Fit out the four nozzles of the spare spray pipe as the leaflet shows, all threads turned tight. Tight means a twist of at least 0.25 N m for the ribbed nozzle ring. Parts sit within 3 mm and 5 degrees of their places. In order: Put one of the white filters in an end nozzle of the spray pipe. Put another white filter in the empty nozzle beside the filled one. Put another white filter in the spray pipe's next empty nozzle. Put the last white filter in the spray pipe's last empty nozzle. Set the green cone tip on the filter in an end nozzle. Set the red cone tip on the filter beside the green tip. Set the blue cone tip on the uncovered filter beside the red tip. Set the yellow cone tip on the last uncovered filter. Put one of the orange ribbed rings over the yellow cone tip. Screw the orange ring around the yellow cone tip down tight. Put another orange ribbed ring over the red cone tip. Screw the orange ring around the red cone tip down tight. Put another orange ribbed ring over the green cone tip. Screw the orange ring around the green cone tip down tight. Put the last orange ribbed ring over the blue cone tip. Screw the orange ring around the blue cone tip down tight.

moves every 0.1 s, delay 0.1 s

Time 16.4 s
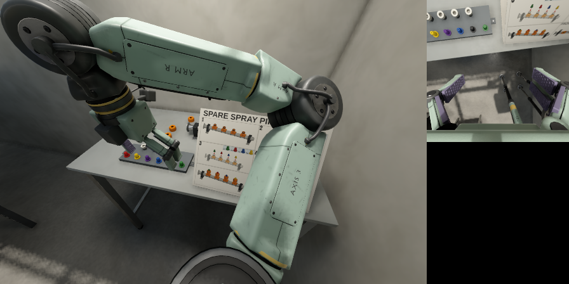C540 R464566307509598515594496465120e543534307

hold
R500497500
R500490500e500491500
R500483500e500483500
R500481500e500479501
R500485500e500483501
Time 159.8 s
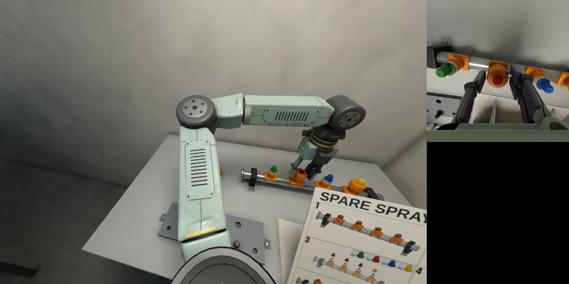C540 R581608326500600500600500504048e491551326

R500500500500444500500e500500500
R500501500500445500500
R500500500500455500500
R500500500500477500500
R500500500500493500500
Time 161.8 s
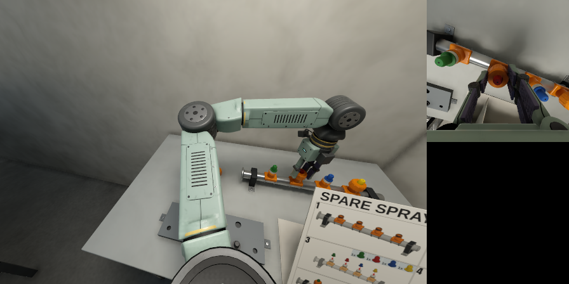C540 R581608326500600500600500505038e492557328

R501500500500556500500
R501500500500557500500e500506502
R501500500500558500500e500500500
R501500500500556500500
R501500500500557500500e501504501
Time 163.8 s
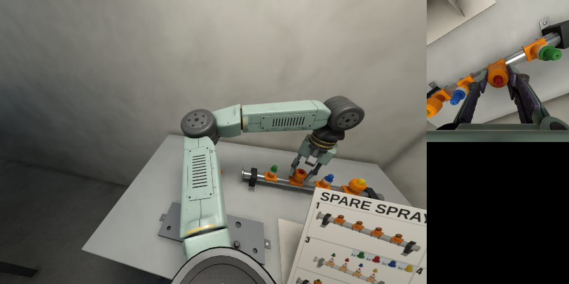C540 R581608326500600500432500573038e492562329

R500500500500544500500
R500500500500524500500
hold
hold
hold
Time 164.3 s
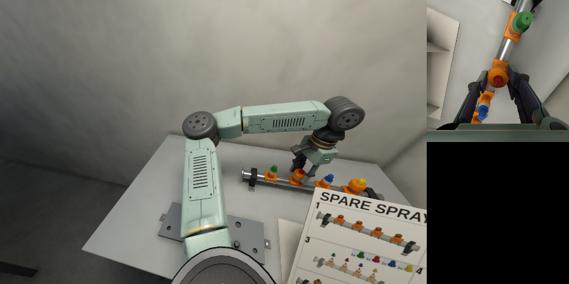C540 R581608326500600500486500599038e493565330

R500500500500500500510
hold
hold
hold
R500500500500488500500
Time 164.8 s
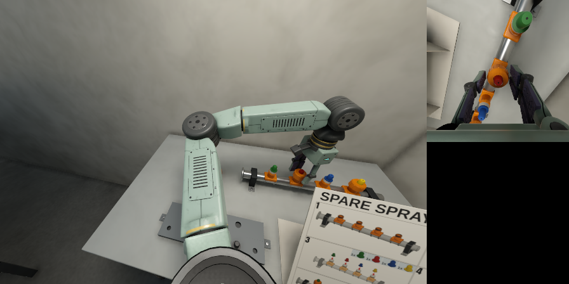C540 R581608326500600500486500599048e493565330

R500500500500466500500
R500500500500450500500e497484496
R500500500500444500500
R500500500500443500500
R500500500500444500500
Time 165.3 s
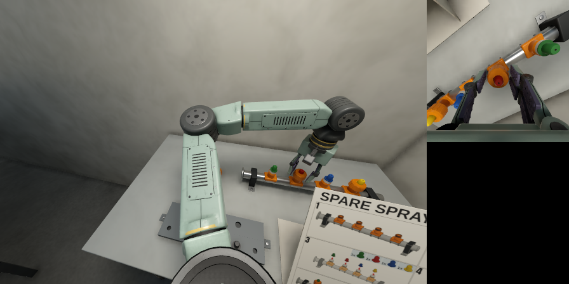C540 R581608326500600500425500567048e492559329

R500500500500444500500
R500500500500443500500
R500500500500444500500
R500500500500443499500e498496498
R500499500500444499500
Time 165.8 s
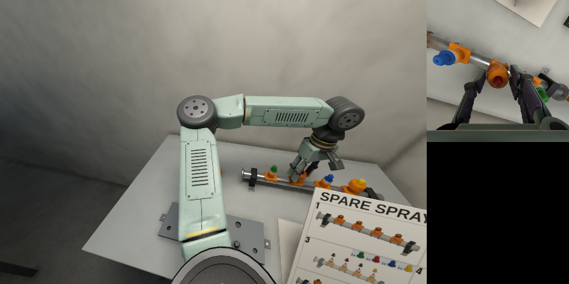C540 R581608326499600500404499474048e491551326

R500500500500443500500e500505502
R500499500500442500500e500502501
R500501500500443500500
R499500500500444500500e500500500
R500500500500443500500
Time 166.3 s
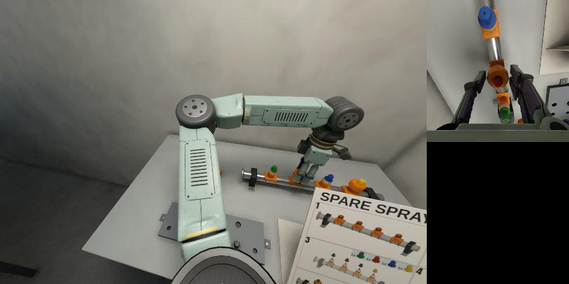C540 R581608326500600500470500405048e491551326

R500500500500442500500e500505502
R500500500500444500500e500501500
R500500500500444500500e500497499
R500500500500444500500e500500500
R500500500500444500500e500499500
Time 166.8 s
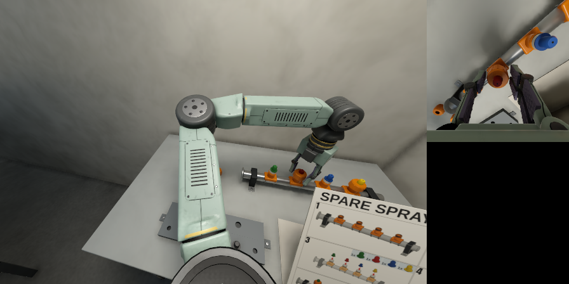C540 R581608326500600500572500431048e491551326

R500501500500444500500e501503501
R500499500500442500500e501500500
R500500499500444500500e501502501
R500500500500443500500e501502501
R500500500500443500500
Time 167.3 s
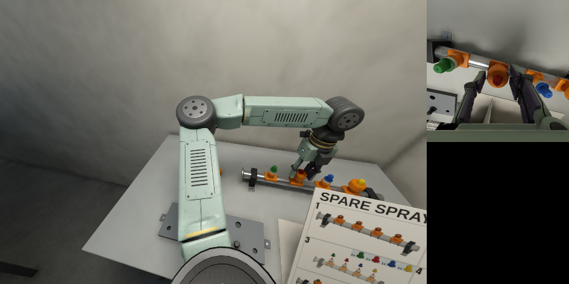C540 R581609326500600500599500514048e491552326

R500500500500444500500e501500500
R500499500500444500500e501501500
R500501500500456500500
R500500501500476500500
hold
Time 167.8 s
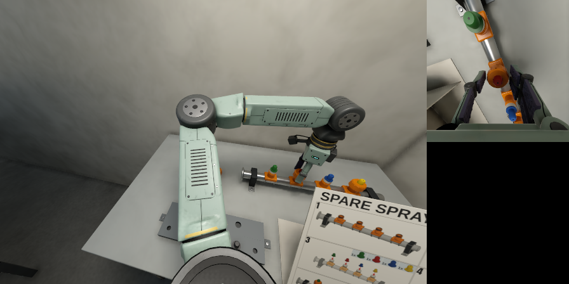C540 R581608326500600500552500586048e491551326

hold
R500500500500501500485
hold
hold
hold
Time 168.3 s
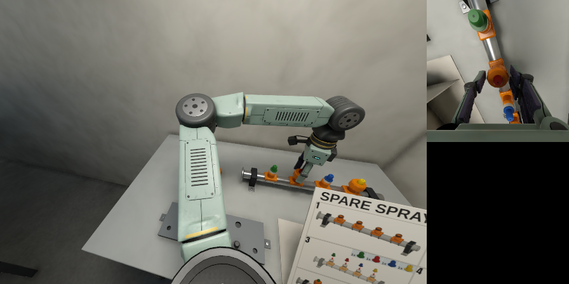C540 R581608326500600500550500587048e491550325

hold
hold
hold
hold
hold
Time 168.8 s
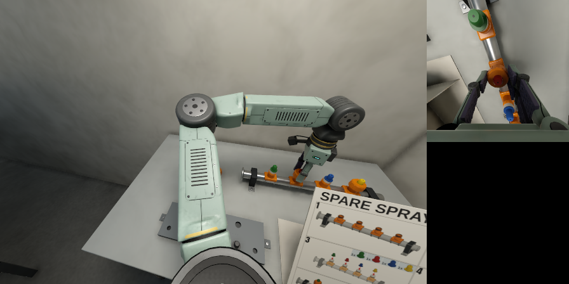C540 R581608326500600500550500586038e491550325

hold
R500500500500512500490
R500500500500533500500
R500501500500550500500
R500501500500556500500e502519507
R500501500500557500500
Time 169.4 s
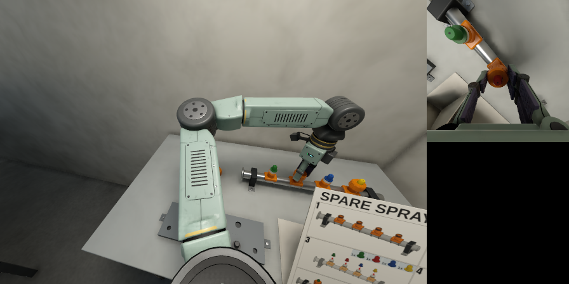C540 R581608326500600500585500552038e491553327

R500501500500557500500
R500501500500556500500
R501501500500556500500e503516504
R501501500500556500500e502508502
R501501500500557500500e500500500
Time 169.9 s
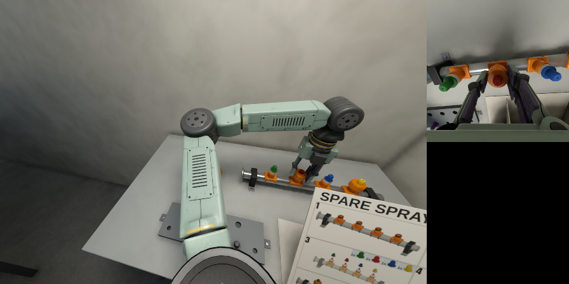C540 R581608326500600500590500457038e492562329

R501501500500557500500
R501501500500557500500
R501501500500556500500e500496499
R501501500500557500500
R501501500500557500500
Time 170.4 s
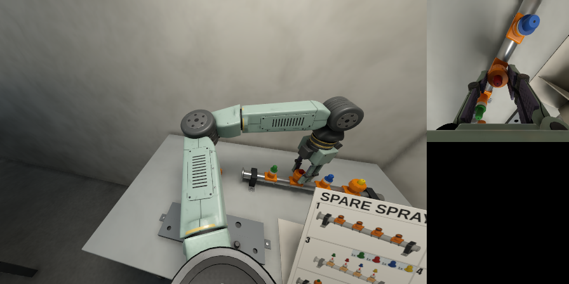C540 R581609326500600500512500401038e492563329

R501501500500556500500e500500500
R501501499500556500500e500495499
R501501499500556500500
R501501499500557500500e500499500
R501501499500557500500e500496499
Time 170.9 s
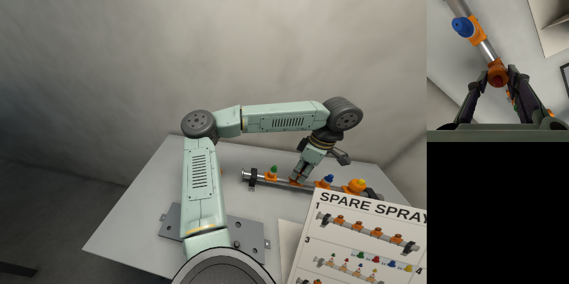C540 R581609326500600500417500444038e492563329

R501501499500557500500
R501501499500556500500e501504501
R500501499500556500500e500496499
R500501499500556500500
R500501499500557500500e501500500
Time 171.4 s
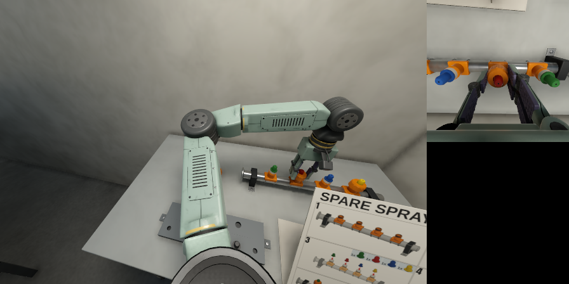C540 R581609326500600500405500531038e492563329

R500501499500556500500e500496499
R500501499500557501500
R500501499500557501500
R500501499500545500500
R500501500500523500500
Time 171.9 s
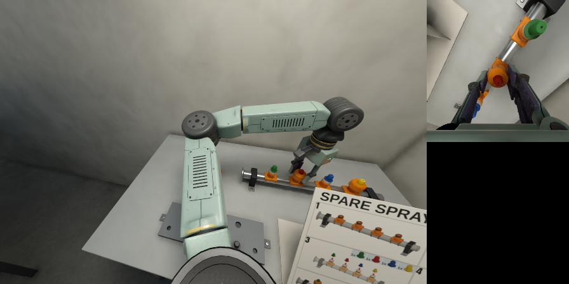C540 R581609326500600500474500597038e493564330

hold
hold
R500501500500500500510
hold
hold
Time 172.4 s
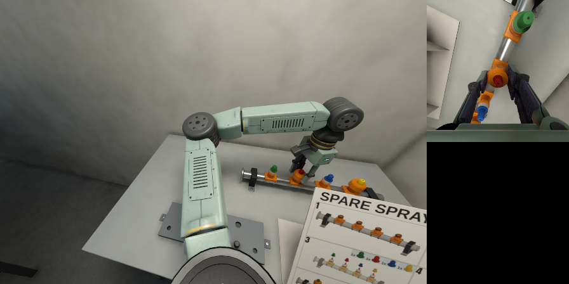C540 R581609326500600500485500599040e493565330

hold
R500500500500496500500
R500500500500478500500
R500500500500457500500
R500499500500446500500
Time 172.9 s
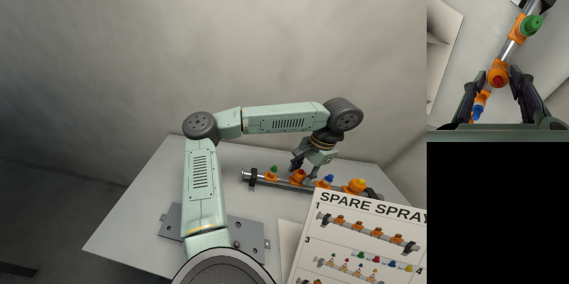C540 R581609326500600500465500594048e493565330

R500499500500445500500
R500500500500444500500
R499500500500443500500e497483495
R500500500500443500500
R500500500500444500500
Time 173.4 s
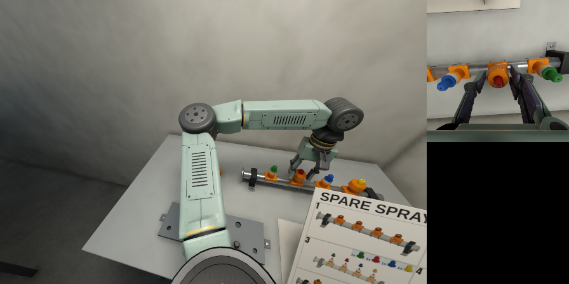C540 R581609326500600500402500522048e491557328

R500500500500444500500
R500500500500443500500e498494498
R500500500500443500500e499497499
R500500500500444499500e499497498
R500500500500443500500e499501500
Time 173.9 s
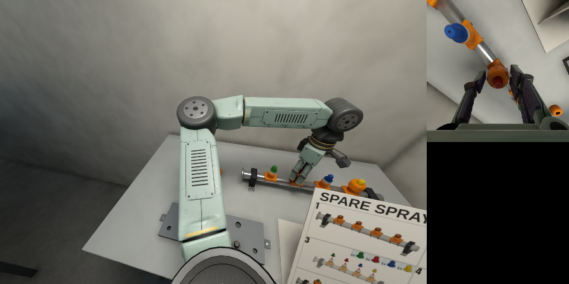C540 R581609326500600499428499430048e491552326

R500500500500443500500
R500500500500444500500e500504502
R500500500501443500500
R500500500500442500500e500506502
R500499500500443500500e500503501
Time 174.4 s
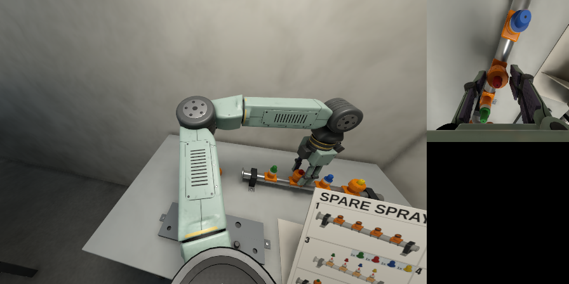C540 R581609326500600500521500402048e491552326

R500500500500445500500
R500500500500444500500e500500500
R500500500500443500500e500500500
R500501500500442500500e500504501
R500500500501444500500e500500500
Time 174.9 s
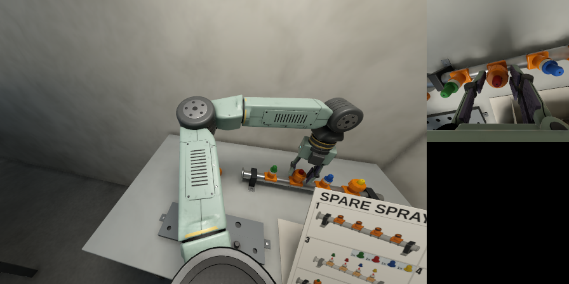C540 R581609326500600500594500465048e491552326

R500500499500444500500
R500500500500444500500e500502501
R500500501500444500500
R500501500500444500500e500494498
R500499500500448500500
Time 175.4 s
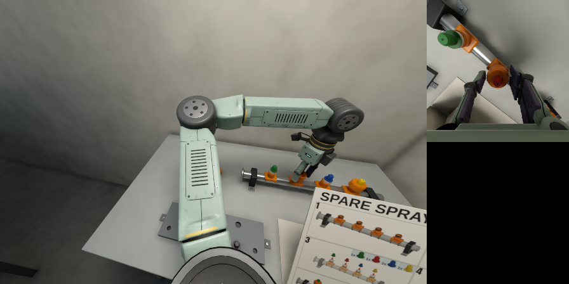C540 R581609326500600500581500559048e491552326

R500500499500465500500
R500500501
hold
R500500500500500500480
hold
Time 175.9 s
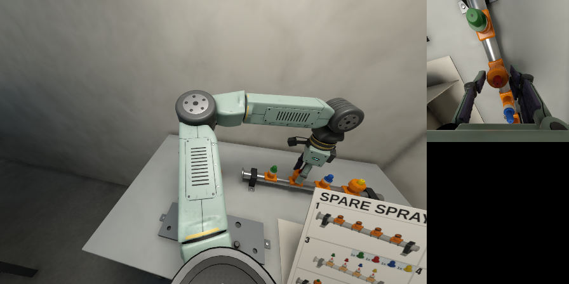C540 R581609326500600500550500586047e491548324

hold
hold
hold
hold
R500500500500504500500
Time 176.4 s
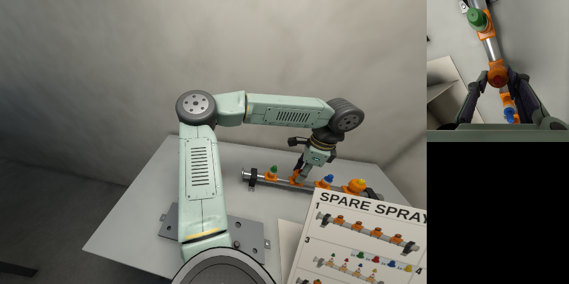C540 R581609326500600500550500586038e491548324

R500500500500522500500
R500500500500543500500
R500500500500554500500
R500500500500555500500e500520507
R500500501500556500500
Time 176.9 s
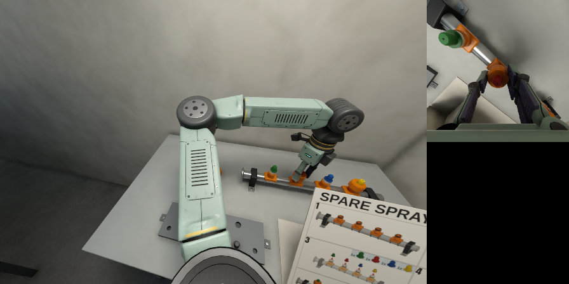C540 R581609326500600500590500543038e491552326

R500500501500556500500
R500500501500557500500
R501500500500557500500
R501500500500556500500
R501500500500556500500
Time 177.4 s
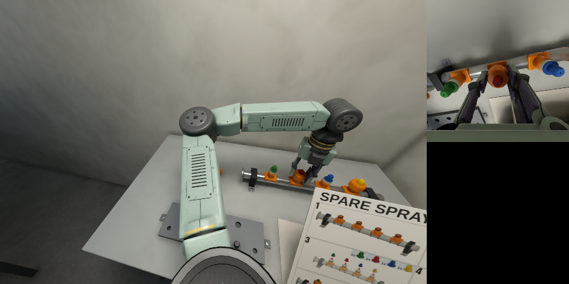C540 R581609326500600500586500449038e491560329

R501500500500557500500e501504501
R501500500500557500500e501500500
R501500500500557500500
R501500500500557500500e502500500
R501500500500557500500e501495499
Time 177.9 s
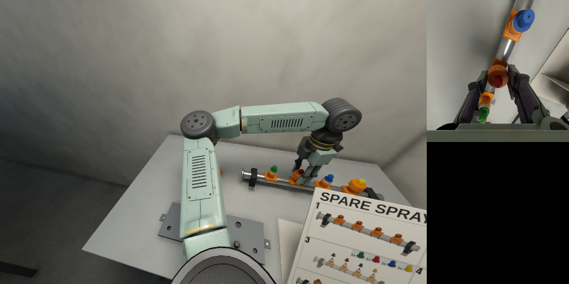C540 R581609326501600500503500400038e492564330

R501500500500556500500
R501500499500557500500e502504501
R501500499500557500500e501496499
R501500499500556500500
R501500499500556500500
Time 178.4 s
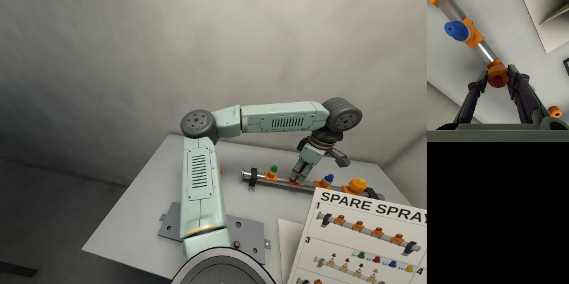C540 R581609326500600499417500444038e492563329

R501500499500557500500e501498500
R500500499500556500500
R500500499500556500500e501500500
R500500499500557500500e501500500
R500500499500557500500e500495499
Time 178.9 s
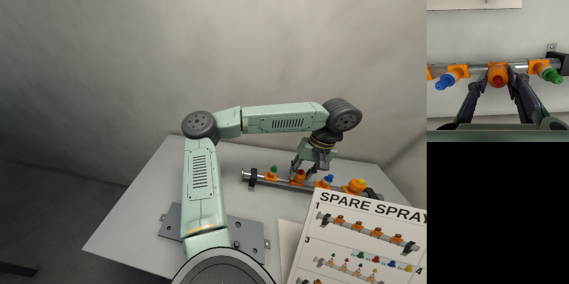C540 R581610326500600500408500539038e492564330

R500500499500556500500
R501500500500549500500
R500501500500542500500
R500501500500534500500
R500501500500526500500
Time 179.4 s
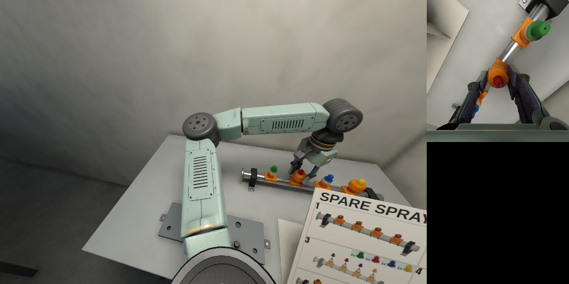C540 R581610326500600500468500595039e493566330

R500500500500515500500
hold
hold
R500500500500501500517
hold
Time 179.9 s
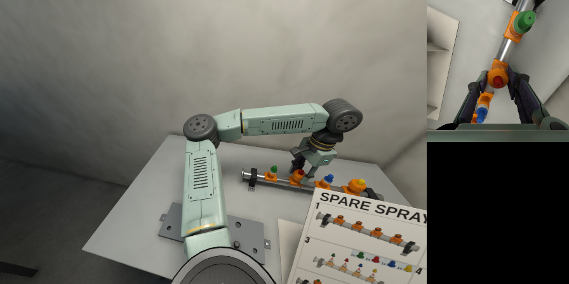C540 R581610326500600500485500599039e493567330

hold
hold
hold
hold
R500498500
R500489500
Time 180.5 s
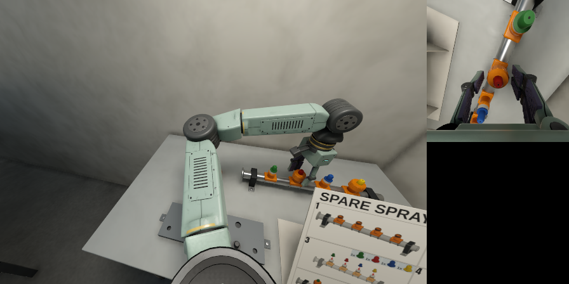C540 R581610326500600500485500599056e493567330

R500477500
R497468500500496500500
R493466502500491500500
R484470504500485500500
R476477507500481500500
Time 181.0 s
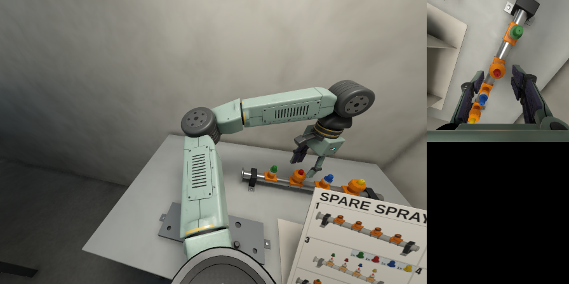C540 R579597326500600500477500597056e493561329

R469485509500480500500
R467491509500480500500
R466496509500480500500
R465499509500479500500e464487484
R464502510500479500500e463480479
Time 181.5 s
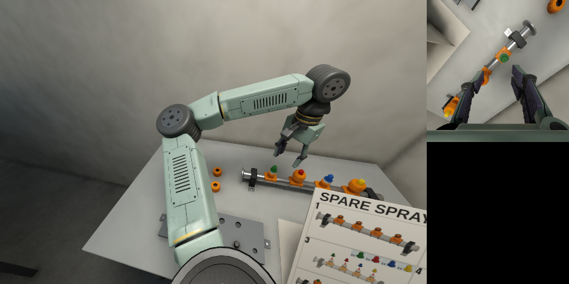C540 R563591331500600500445500583056e479557325

R465504510500479501500e466485480
R466507509499480501500
R467509509499480500500
R466510509500480500500
R467511509500480500500
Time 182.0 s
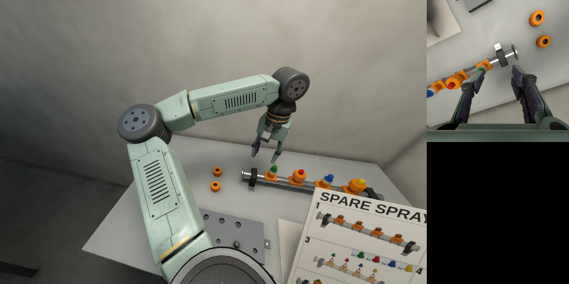C540 R545594336500600500418500557056e461552316

R468513509500480500500
R468514509500480500500
R468515509500479501500
R468516509500479501500
R469518508500479500500
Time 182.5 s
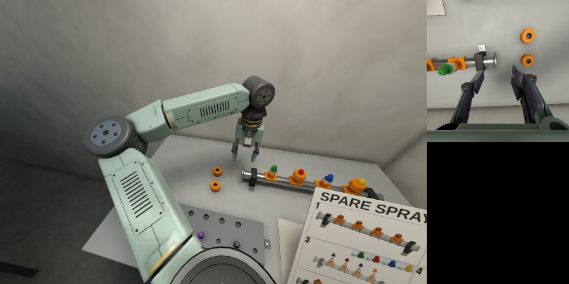C540 R529601340500600500403500524056e448555308

R470519508500480500500
R471520508500480500500
R472522508500479500500e483504483
R474523507500480500500
R475524506500480501500
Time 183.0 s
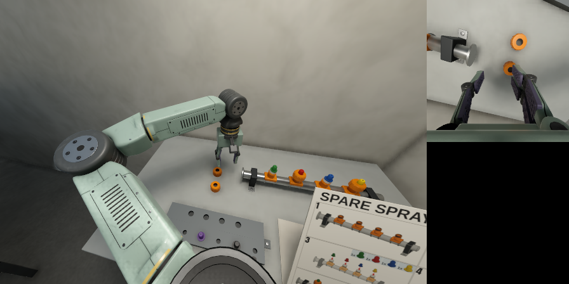C540 R513613345501600499401500484056e436559297

R480522505500483501500
R485518504500487500500
R491510503501493500500
R497503501
hold
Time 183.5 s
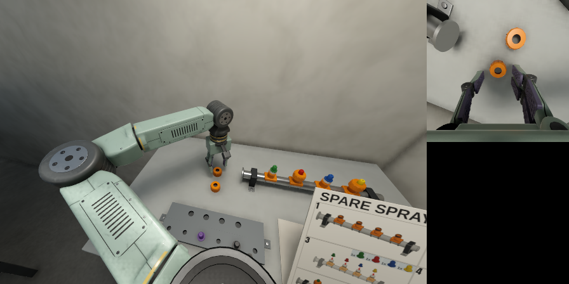C540 R506620347500600500406500465056e433562294

R501499500500500500500
R500500500
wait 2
R500509500
R500518500
R500520500
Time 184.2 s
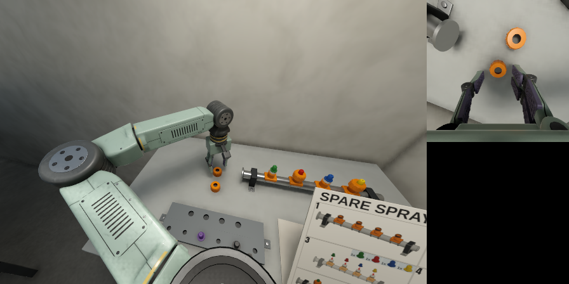C540 R506621347500600500406500465056e432562294

R500515500
R500510500
R500508500
R500504500
hold
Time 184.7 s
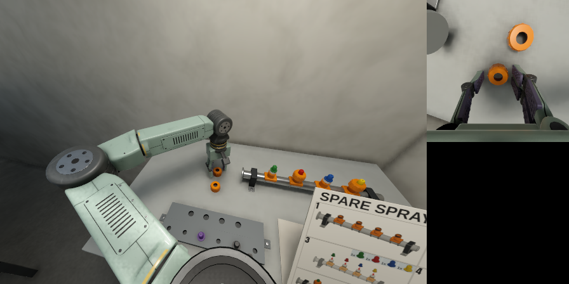C540 R506628347500600500406500465056e432566295

hold
R500500500500500500475
hold
hold
hold
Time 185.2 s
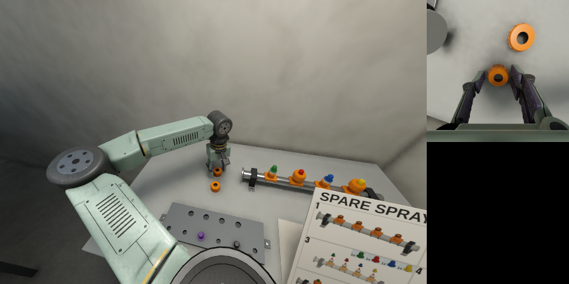C540 R506629347500600500406500466048e432566295

hold
hold
hold
hold
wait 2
R500490500500498500490
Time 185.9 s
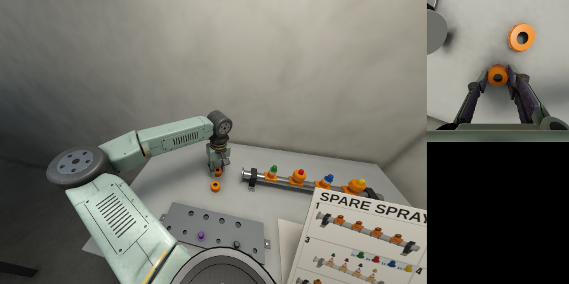C540 R506629347500600500406500465038e432566295

R501479500500496500500
R503471499500492500500
R505470498500487500500
R509469497500483500500
R513467496500480500500
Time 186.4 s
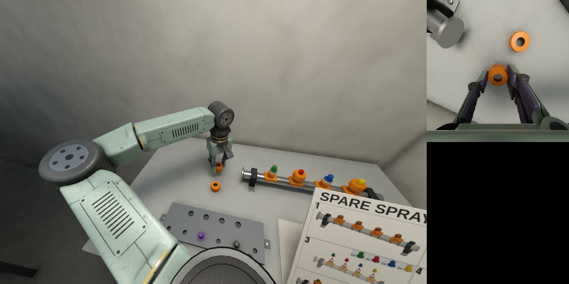C540 R507617346500600500412500452038e434558294

R517469495499480500500
R520471494499481500500
R524474492500481500500e515481507
R526477491500480500500e514493512
R529480490500480500500e516494514
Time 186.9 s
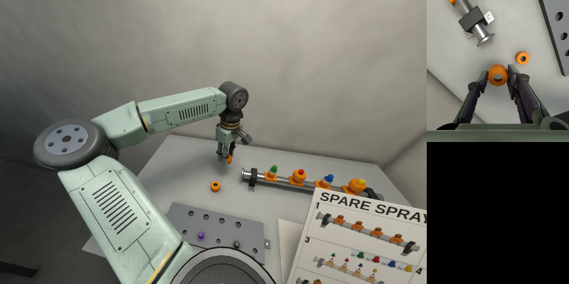C540 R516603343500600500431500427038e439549296

R531484491500481500500e518496517
R533487490500481500500e520497518
R534490489500480499500e521496517
R534493489500480499500e522499518
R534494489500480499500e523497517
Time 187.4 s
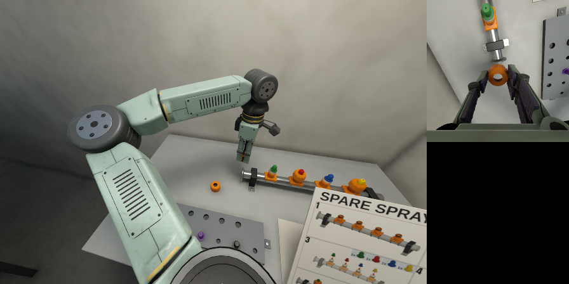C540 R532595338500600500461500408038e449546305

R535496489500480500500e525497517
R533497489500481500500e526501518
R529498490500483500500e522501515
R523499493500487499500
R513500496500492499500
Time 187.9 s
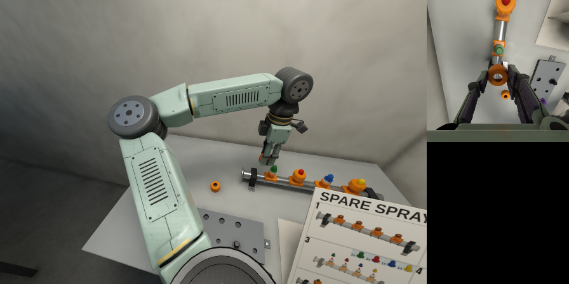C540 R549593332500600500493500400038e462546313

hold
hold
hold
hold
hold
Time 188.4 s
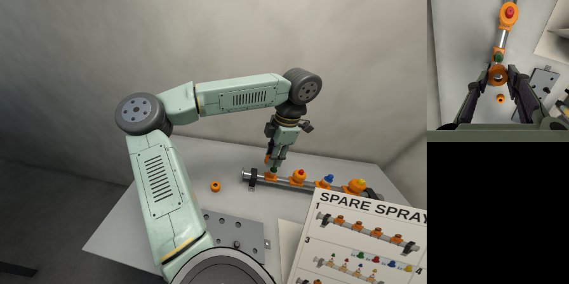C540 R552593331501600500501500400038e464545314

hold
R512508499
R522516499
R519520499
R507518500
R500517500
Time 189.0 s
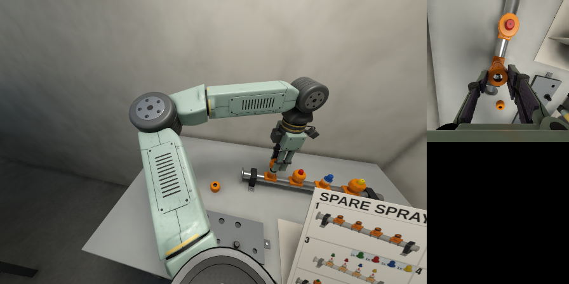C540 R558599331500600500501500400038e469546317

R500516500
R500515500
R500513500500504500500
R500507500500522500500
R501502499500543500500
